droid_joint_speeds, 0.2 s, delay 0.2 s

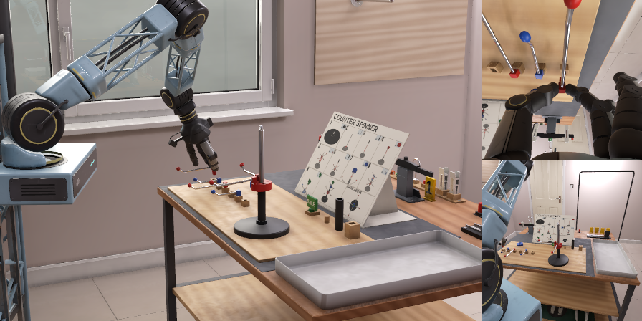R joints -26 56 49 102 -88 51 13, 493 628 86, 40 15 -91, -36 93 0, 8, tips 0 -16 175, 30 102 173, 0 15 177, -30 100 175. Torso joints 479. Base. Camera 564 -1870 702, 1 97 -24, 100 -1 -1

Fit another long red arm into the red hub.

[0.18, -0.25, -0.01, 0.08, 0.41, 0.28, 0.61, 1.00, 0.000, 0.000, 0.000, 0.000, 0.000, 0.000, 0.000, 0.000, 0.000, 0.000, 0.000, 0.000, -0.001, 0.000, 0.000, 0.00]
